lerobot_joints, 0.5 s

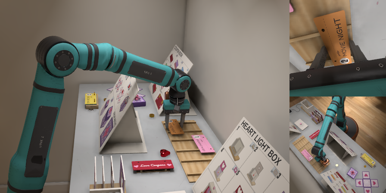R joints -11 11 101 8 64 -69, 743 158 25, 3 13 -99, -97 23 0, 57. Base. Camera 46 -1157 727, 36 86 -36, 93 -37 3
{"j1.pos": -10.8, "j2.pos": 11.1, "j3.pos": 101.1, "j4.pos": 7.8, "j5.pos": 64.4, "j6.pos": -69.2, "grip.pos": 52, "forward.pos": 0.0, "left.pos": 0.0, "turn_left.pos": 0.0}

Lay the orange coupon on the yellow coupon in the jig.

{"j1.pos": -11.0, "j2.pos": 9.8, "j3.pos": 97.3, "j4.pos": 7.5, "j5.pos": 69.4, "j6.pos": -68.3, "grip.pos": 41, "forward.pos": 0.0, "left.pos": 0.0, "turn_left.pos": 0.0}
